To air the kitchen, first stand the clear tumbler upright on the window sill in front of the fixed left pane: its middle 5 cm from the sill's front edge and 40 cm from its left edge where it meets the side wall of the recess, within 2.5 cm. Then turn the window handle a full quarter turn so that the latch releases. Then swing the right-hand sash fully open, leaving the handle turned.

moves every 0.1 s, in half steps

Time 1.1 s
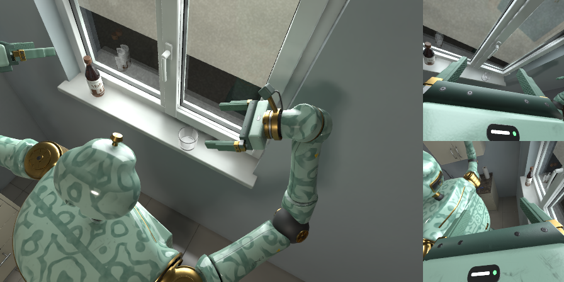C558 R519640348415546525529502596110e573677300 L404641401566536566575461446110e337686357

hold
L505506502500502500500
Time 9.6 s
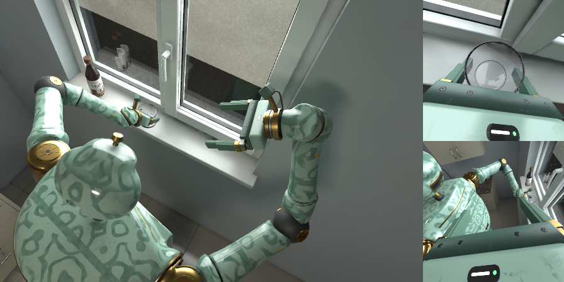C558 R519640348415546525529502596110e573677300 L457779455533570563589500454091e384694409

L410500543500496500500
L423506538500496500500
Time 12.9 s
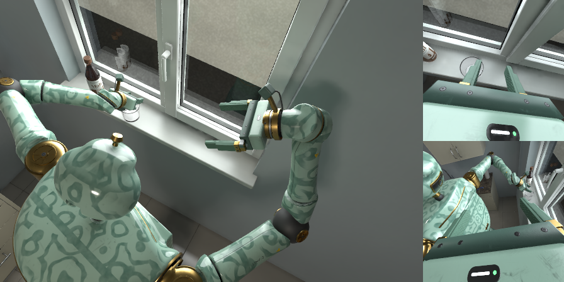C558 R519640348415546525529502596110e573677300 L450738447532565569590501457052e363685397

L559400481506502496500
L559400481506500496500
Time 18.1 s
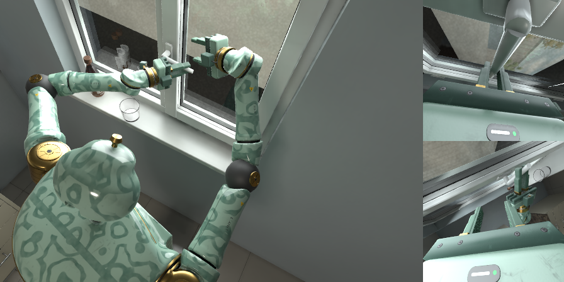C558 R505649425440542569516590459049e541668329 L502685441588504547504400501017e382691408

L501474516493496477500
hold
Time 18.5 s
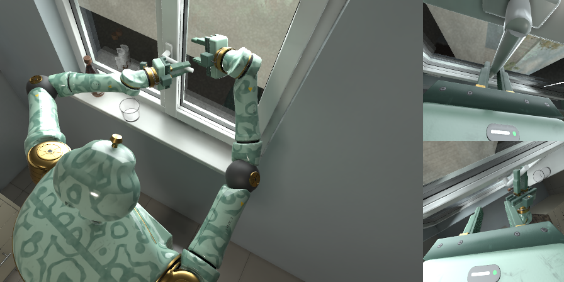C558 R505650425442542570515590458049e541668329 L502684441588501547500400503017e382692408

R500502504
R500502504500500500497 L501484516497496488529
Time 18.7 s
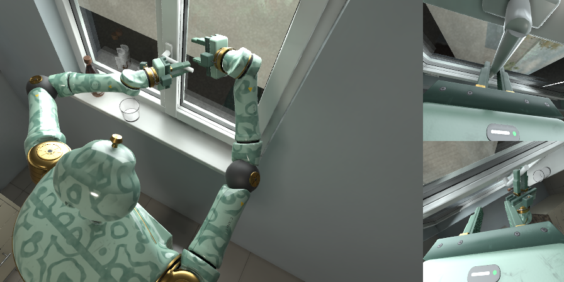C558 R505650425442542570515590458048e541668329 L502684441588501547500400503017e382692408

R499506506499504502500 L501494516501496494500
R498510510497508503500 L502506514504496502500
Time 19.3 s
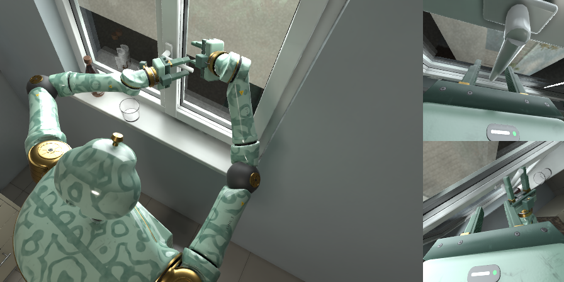C558 R505656428452545576502587450046e543672329 L501685442587501549501400501066e382692408

R491540509490532507500 L456498480500500500500
R491546509490532507500 L434498476498498505514
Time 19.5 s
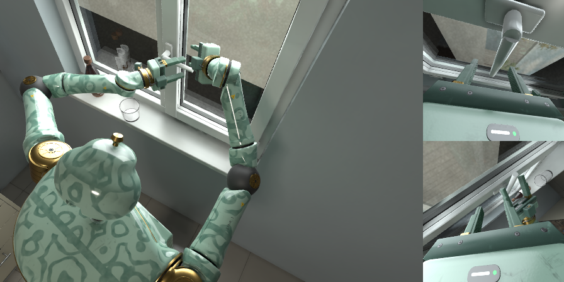C558 R504661429461546579494585447046e543675329 L496685440587502549501400501080e377692406

R488550503492530507500 L413498478494498513500
R486556496492532507500 L398498482491498520515
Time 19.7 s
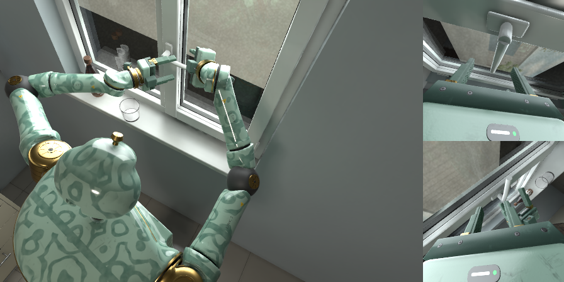C558 R503666430468548582486583446046e544678329 L486685438586508550507400504094e369688402

R489558491496530505500 L385498492488496527500
R492554490497526503500 L379498500485496533514
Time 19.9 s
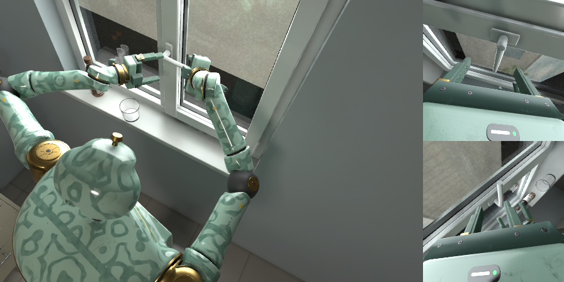C558 R502673429477548584479582447046e545682329 L474685438584519551518402508109e360683394

R493542492498518504500e508514497 L382498503484496535500
R494528495499510502500e509504495 L384498504484496535500
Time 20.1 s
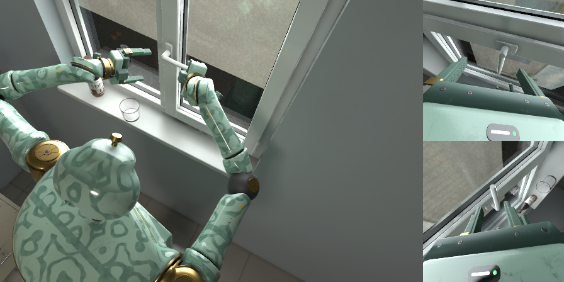C558 R501677428481548586475582448046e545684328 L461685439580532551529405514110e352680387

R497514497e505498498 L394498502485498533500
L408498500488498527500
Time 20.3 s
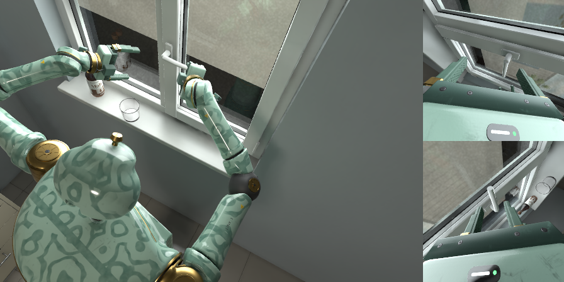C558 R500678428482549586474582448046e546684328 L453685439576542550538409518110e348678380

L435498499491498520500e485500475
L461498500494500513500
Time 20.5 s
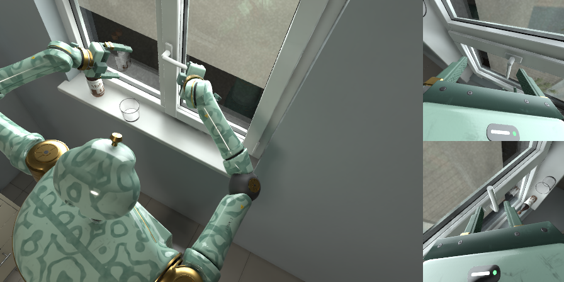C558 R500678428482549586475582448046e546684328 L444685439571550549545414522110e345678377

L479500502
R502500501
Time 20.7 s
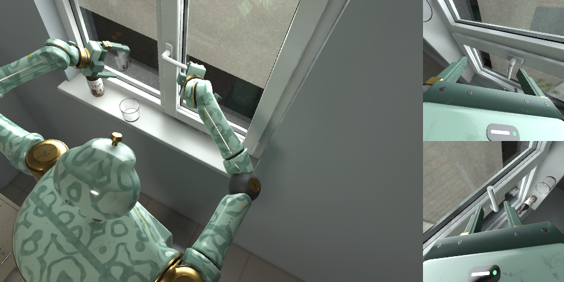C558 R500678428482549585475582448046e546684328 L443686439571551549547414522110e345678376

hold
L501498498
hold
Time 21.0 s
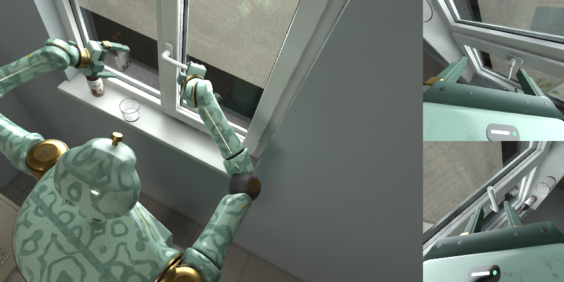C558 R501678428482549585475582448046e546684328 L443686440571551549547414522110e345678376

hold
R499498497500502500500 L501498498
hold
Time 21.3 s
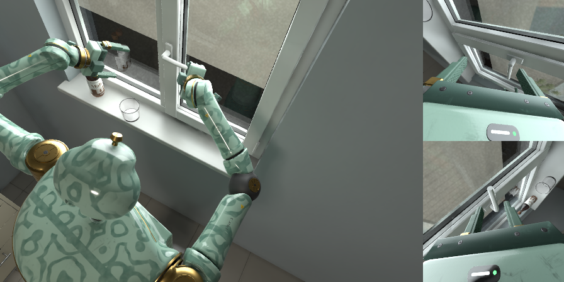C558 R500678428482549586474582448046e546684328 L443685439571551549547414522110e345678376

hold
hold
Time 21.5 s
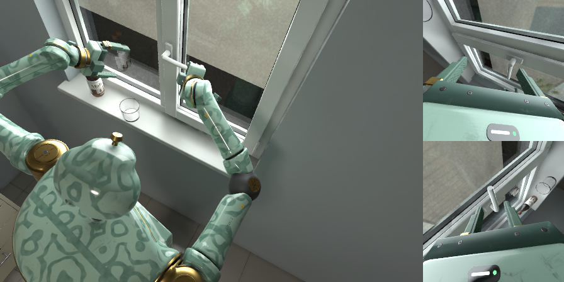C558 R500678428483549586474582448046e546684328 L443685439571551549547414522110e345678376

R499504506
R497510516500500500496e490496507
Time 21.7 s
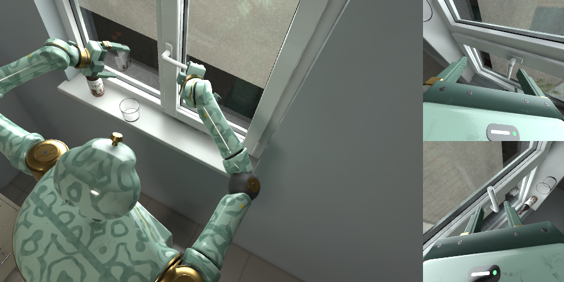C558 R500678429483549586474582448044e546684328 L443685439571551549547414522110e345678376

R494518532e484490510 L500498500
R493522545e473488516
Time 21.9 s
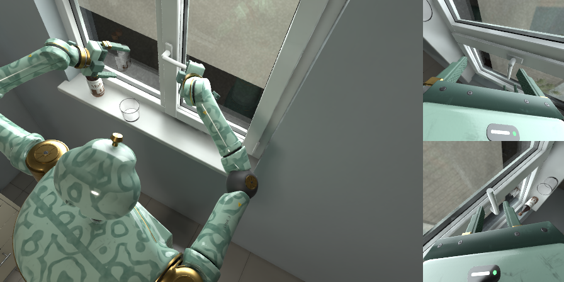C558 R500680433483549586474581448042e544683329 L443685439571551549547414522110e345679376

R489524552e463490518 Le502496501
R489528552e459490518
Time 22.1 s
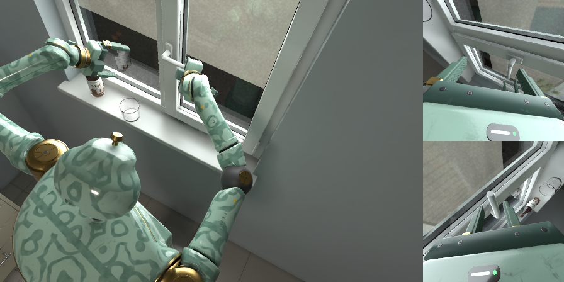C558 R498683439483549585474581448042e540681331 L443685439571551549547414522110e345678376

R492524542e461494517
R493516530500500500460e467498514
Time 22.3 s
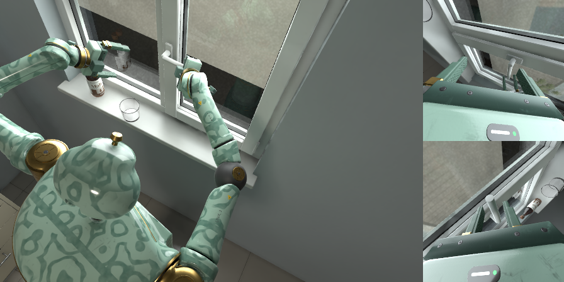C558 R498686443483549585474581448042e536681333 L443685440571551549547414522110e345678376

R496510518500500500460e479498508
R498504510502500501460e486502507
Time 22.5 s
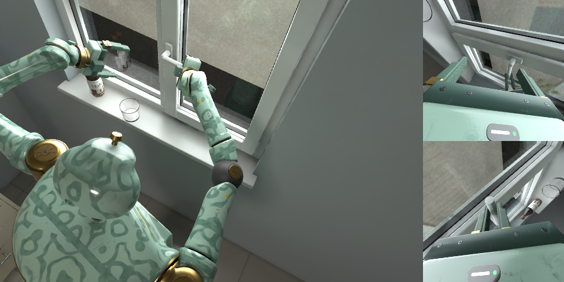C558 R497687445482549585474581448017e533681334 L443685439571551549547414522110e345678376

R500502504500500500483e492502503
Re500502500
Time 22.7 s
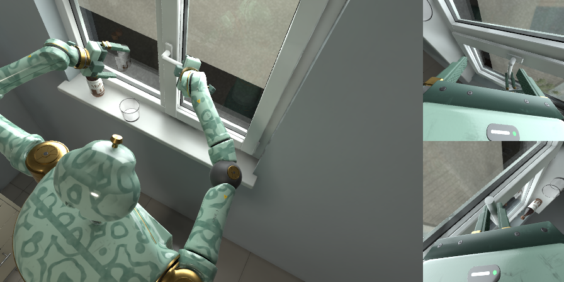C558 R497687445482549585474581448017e532681334 L443685439571551549547414522110e345679376

R497502497500498500500
R494502489500494500500
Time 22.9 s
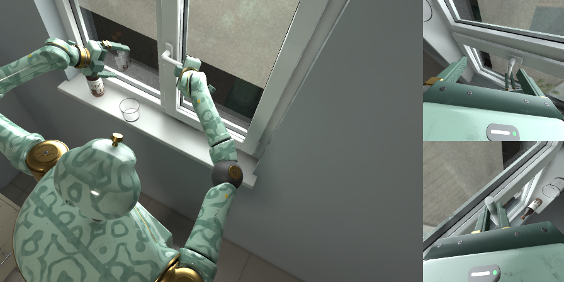C558 R497687445482549585474581448017e533681334 L443685439571551549547414522110e345679376

R487502470500488500500
R480502451500482500500
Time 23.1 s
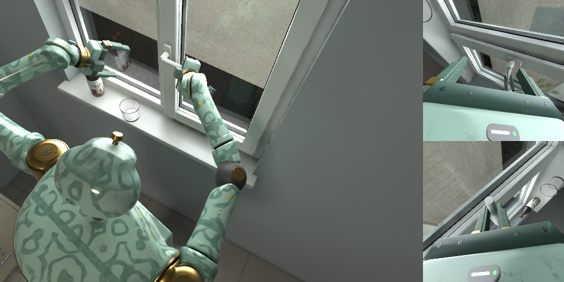C558 R496687441479549585476582447017e536682333 L443685440571551549547414522110e345679376

R477502430500476500500
R474504418500472500500
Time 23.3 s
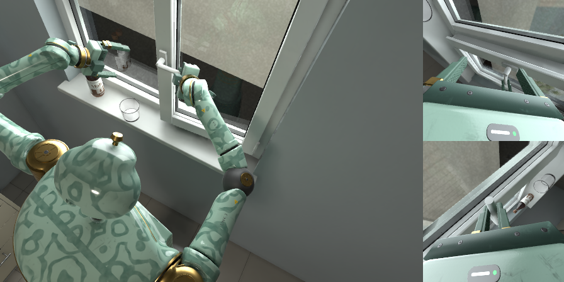C558 R493687433472548583481582446017e542684330 L443685440571551549547414522110e345679376

R477504406498470499500
R479504400498468499500
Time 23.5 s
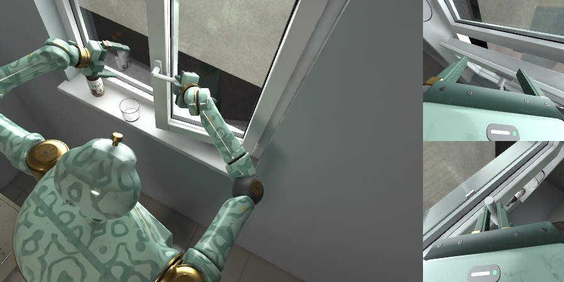C558 R492687426465548580485582445017e549687326 L443685439571551549547414522110e345679376

R485504399498468499500
R488504396498468499500
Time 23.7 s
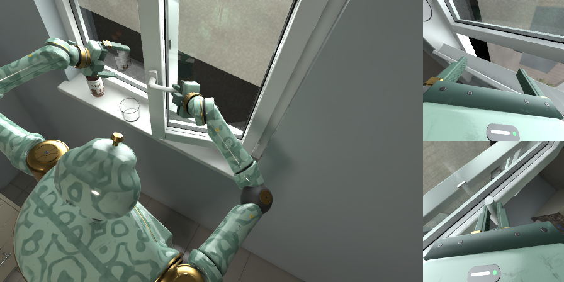C558 R491686412453548574494582443017e555689321 L443685439571551549547414522110e345679376

R495504396496468498500
R500504394496468498500
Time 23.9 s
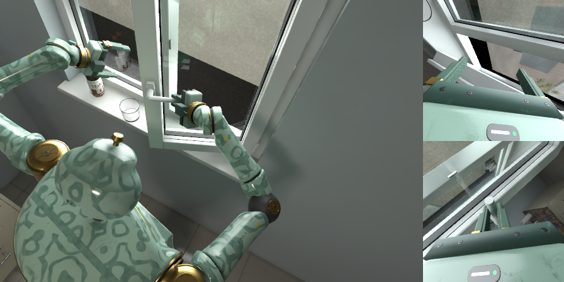C558 R491686401444548568501582443017e561691315 L443685440571551549547414522110e345679376

R504504394496468498500
R511504395496468498500
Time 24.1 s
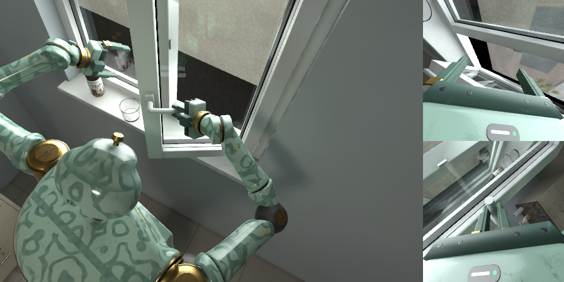C558 R493686391437548561507582443017e566694309 L443685440571551549547414522110e345679376

R517504396497468497500
R521504395499468497500
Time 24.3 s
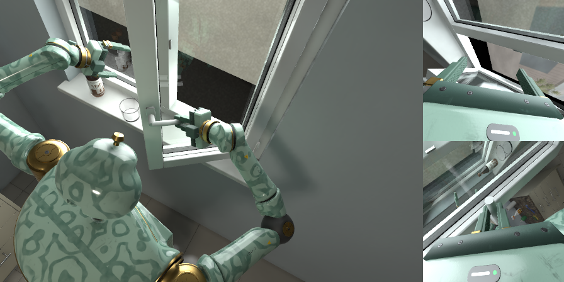C558 R496686380430548553514582445017e571696303 L443685440571551549547414522110e345679376

R527504398499470497500
R530504400499470497500
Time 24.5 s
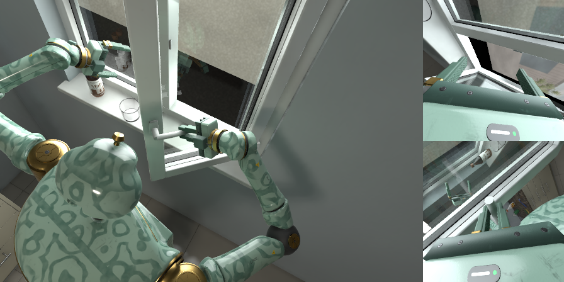C558 R500686370424548544520582447017e574697296 L443685440571551549547414522110e345679376

R537504400499468497500
R542504403499468497500
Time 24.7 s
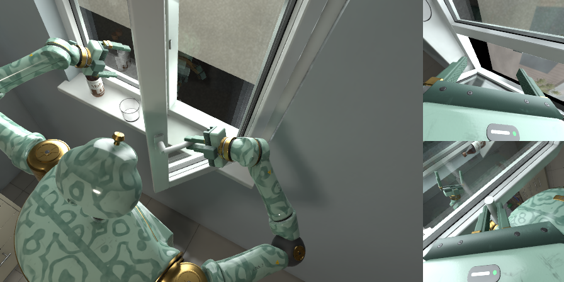C558 R506686360419547535527582450017e578699289 L443685440571551549547414522110e345679376

R546504404497470497500
R547504412497470497500
